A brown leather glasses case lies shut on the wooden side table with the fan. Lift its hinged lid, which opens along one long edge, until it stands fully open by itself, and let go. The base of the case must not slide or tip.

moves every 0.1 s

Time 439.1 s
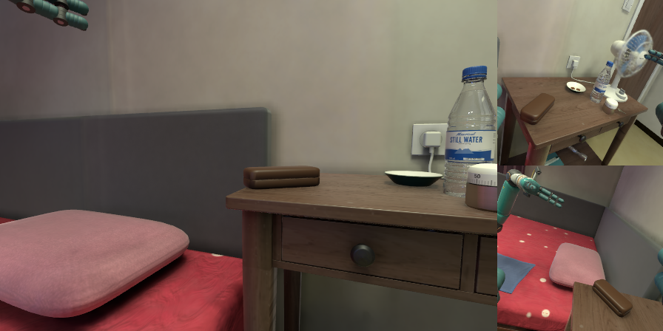C505 R576452309408508539535466587126t500425646i512574647m488574647e618511248 L451453325586506550550475417126t500575645i512426647m488426647e379518275

Rt500501500i500499500m500499500 Lt500499500i500501500m500501500
R497501504499502500500t500509500i500491500m500491500 L505502504t500491500i500509500m500509500
R493504511498505499500t500512500i500488500m500488500 L513504511500500501500t500488500i500512500m500512500
R488508520496508498500t500511500i500489500m500489500 L524508522500500503500t500489500i500511500m500511500
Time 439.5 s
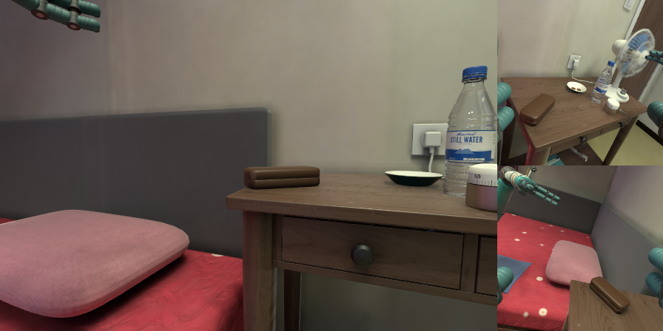C505 R574453313410509544539467586112t500435646i512564647m488564647e618511249 L455454328586507550550475417113t500566646i512436647m488436647e379517276

R482512529494512498500t500508499i500490499m500490499 L535513532499500505500t500491500i500511500m500511500
R479517534493516498500t500507500i500489500m500489500 L542517538499500508500t500493500i500511500m500511500
R478520536493517498500t500506500i500489500m500489500 L545520540499500511500t500494500i500511500m500511500
R478523536493517498500t500506500i500488500m500488500 L546522540498501514500t500494500i500504500m500504500
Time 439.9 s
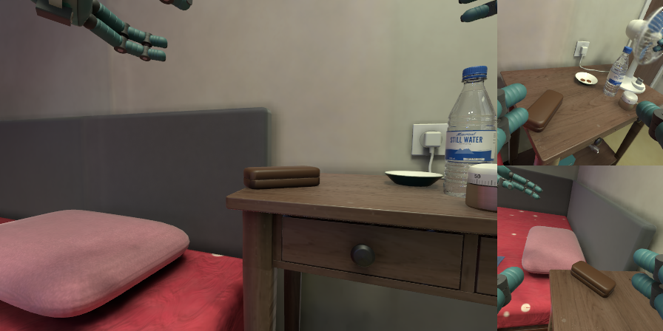C505 R566460328423517561557475578092t500443646i512552647m488552647e617512250 L474462345585520549552481417092t500557646i512448647m488448647e378505287

R479524535494517499500t500507500i500490500m500490500e492505507 L544524539497501516500t500494500i500504500m500504500
R483521529495515499500t500507500i500496500m500496500e491506507 L535521533497501515500t500493500i500504500m500504500
R489516519497510499500t500508500i500496500m500496500 L522515523498500512500t500498500i500506500m500506500
R493511512498507500500i500500499m500500499 L514510515499500509500t500501500i500502500m500502500e504461510
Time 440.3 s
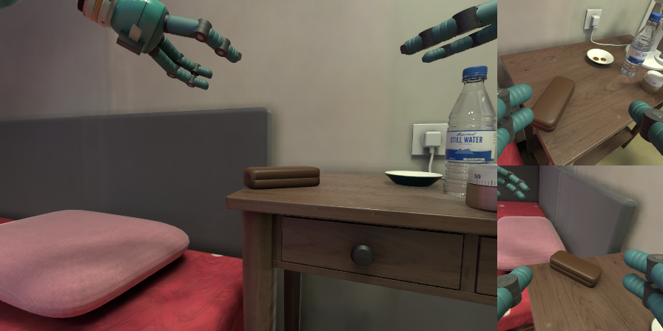C505 R560468339436523573570479568077t500451646i512545647m488545647e614514252 L487470357580538547554489417082t500551646i512452647m488452647e380481298

R494510510498506500500i500493499m500493499 L513510512499501507500t500498500e504457505
R494510511498506500500t500500499i500499500m500499500 L513509512499501507500t500492500i500507500m500507500e507459506
R494510511498506500500t500503500 L512509513499500507500t500497500i500499500m500499500e512479513
R493512512498506500500t500508499i500495500m500495500 L513510514499501508500i500499500m500499500e518504523
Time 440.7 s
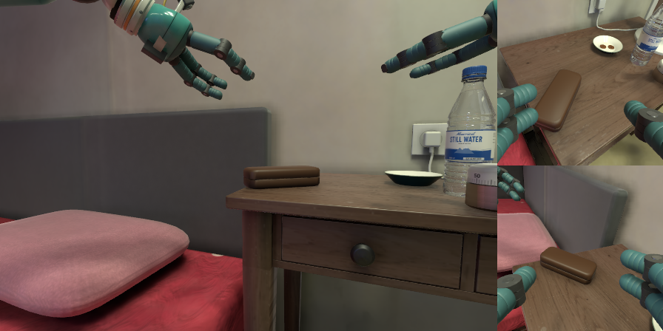C505 R557472344443525578576481562072t500454645i512542647m488542647e612515254 L492474363575547545555493416076t500547646i512455647m488455647e383467302

R492514514498507499500t500501500i500501500m500501500 L516513517498502511500
R492518516497509499500t500501500 L519515518497503513500
R491519517497509500500 L520516518497503514500
R489522519497511500500 L521519522497503517500
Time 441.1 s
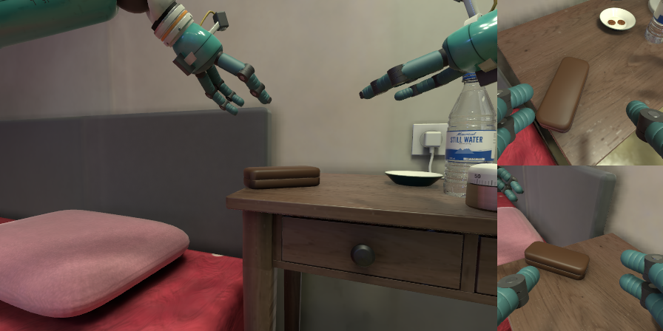C505 R554480352454528584584483552069t500456645i512542646m488542646e608518257 L500482370566563540551500414079t500549646i512452647m488452647e397475317

R486530524497514500500 L526524528495505522500
R485537528497517500500 L529528530493507527500
R485540528497517500500 L527529529492508529500
R486537524497516500500 L522526525492509528500
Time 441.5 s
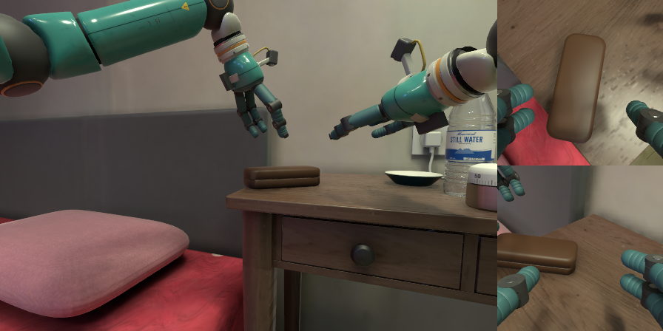C505 R548496364475532591594485531070t500456645i512543646m488543646e595525261 L511495382540588525539508408080t500549646i512452647m488452647e426474331

R488534521498514500500 L518522521492508525500
R491527516499511500500e476511503 L512517516493506519500
R494519511499508500500e485506502 L507511511495504513500
R497510506499505500500 L504506506498503507500
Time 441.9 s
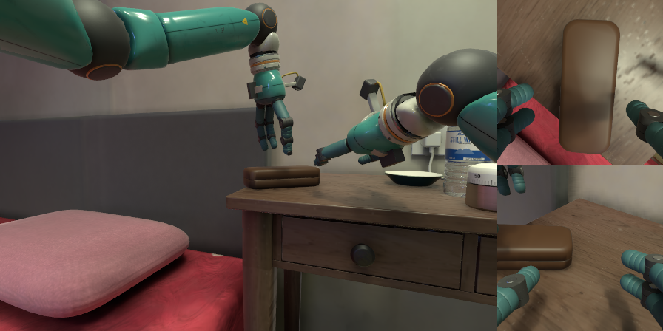C505 R545507370489534593598486517070t500456645i512543646m488543646e584530263 L515501388517598513529508405080t500549646i512452647m488452647e450469334

R499504502 L502502503500501503500
L500501501
L500500500500500500500
hold
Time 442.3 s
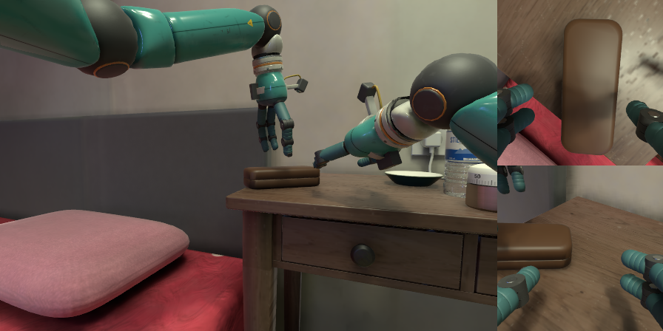C505 R545507370489535593598486516070t500456645i512543646m488543646e583531263 L515502389516598513528508404080t500549646i512452647m488452647e453468334

R500500500
R500501502 L500505497
R500502505 L498513492
R499504508 L498522492
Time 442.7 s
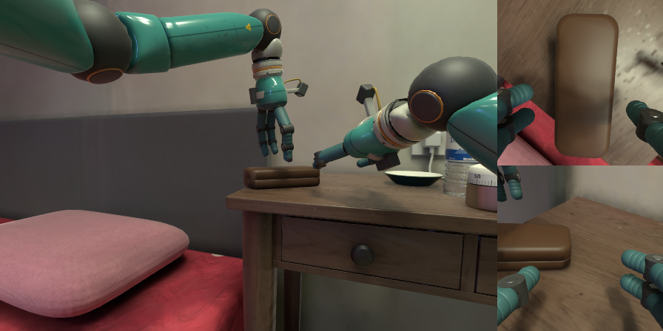C505 R545508372489535593598486516070t500456645i512543646m488543646e583530263 L515505386516598513528508404080t500549646i512452647m488452647e451470334

R499507509 L500528497
R499508510 L502527501t500498500i500501500m500501500
R499509510 L502522501t500491500i500507500m500507500
R499509509501500501500 L501516501500500499500t500493500
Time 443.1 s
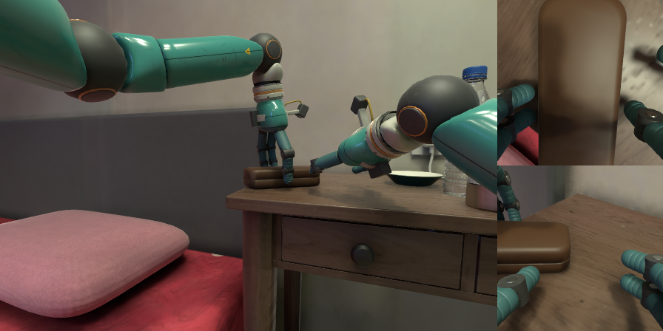C505 R544512376489535593598486516070t500456645i512543646m488543646e581530264 L516516386516598513528508404072t500545646i512455647m488455647e449476334

R499509507 L501509501t500490500i500511500m500511500
R500509505 L500504501t500491500i500512500m500512500
R499508504 L500501500t500496499i500503499m500503499
R499508503 L500501500t500487497i500509498m500508498
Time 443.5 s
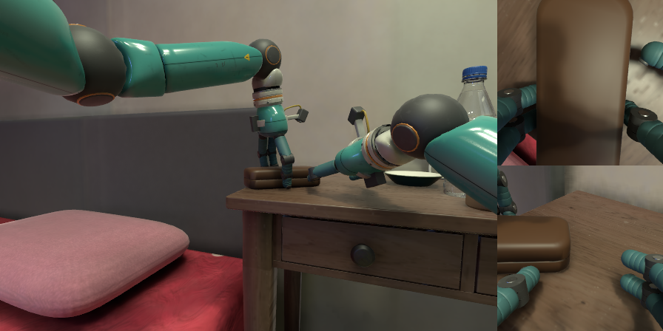C505 R544515378489534593598487516070t500456645i512543646m488543646e580531264 L516518387517598513528508404061t500540646i512462647m488462647e449477334

R499506502 L500503500t500476494i500516497m500516497
R500506502 L500503500t500473493i500520496m500520496
R499505504 L500504500t500471492i500524495m500523495
R499504506 L500504499
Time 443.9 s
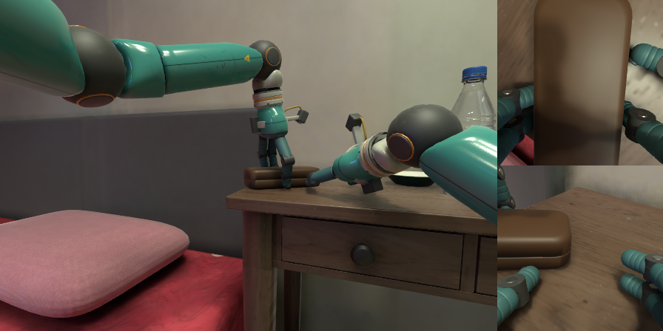C505 R544518380489534593598487516070t500456645i512543646m488543646e579532264 L516518387517598513528508404058t500537645i512462646m488462646e449477334

R498502508 L500504497
R499501506 L501505497
R499500504
Rt500499500
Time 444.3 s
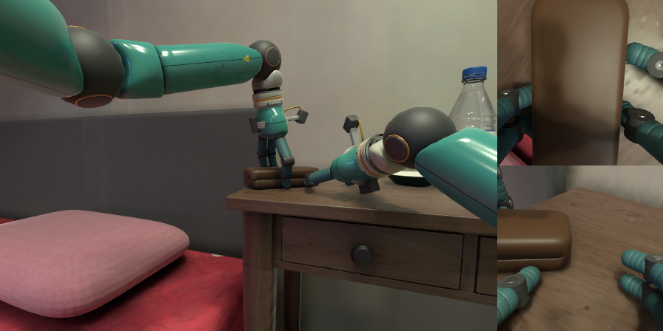C505 R543518381488534593598487517069t500457645i512543646m488543646e578531265 L516518387517598514529508405058t500536645i512461646m488461646e448478334

hold
Rt500498501
R500498503
R499495505 L501505497
R499492505t500498501 L501506497
R499490504e499494506 Lt500475493i500527495m500525495
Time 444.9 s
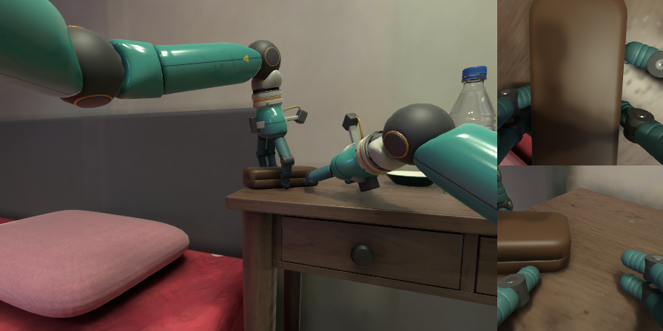C505 R543517381488535593597486518070t500456646i512543646m488543646e578530265 L516518387517598514530508405058t500536645i512460646m488461646e448478334

R499490504e500495505 L502507496
R499491504e498496505 L502508496
R499491504e497497505
R499490504e496496505 L502508497
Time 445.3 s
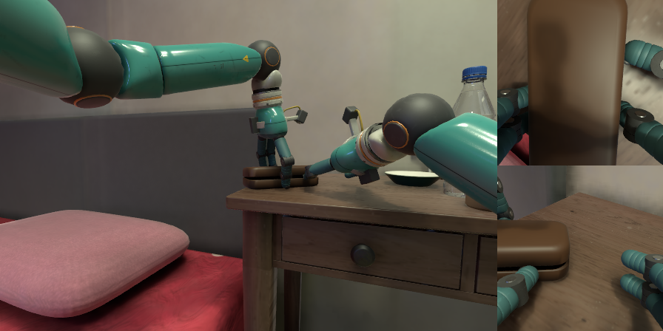C505 R543514382488534593597486518071t500455646i512543646m488543646e579528267 L516518387517598514530508405058t500535644i512460646m488461646e448478334

R499494503e497497503
R499495502 L502507498499502501500
R500497502500501500500t500500499
hold
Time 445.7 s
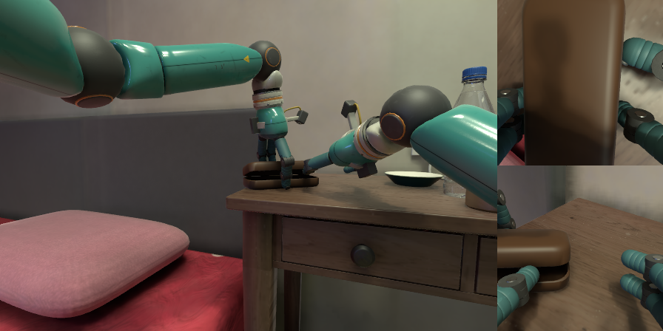C505 R543512383489534593598486517070t500455646i512543646m488543646e579527268 L516518387517598514529508405058t500535644i512460646m488461646e448478334

L501507498
R500500501
hold
R500499503 L501506499
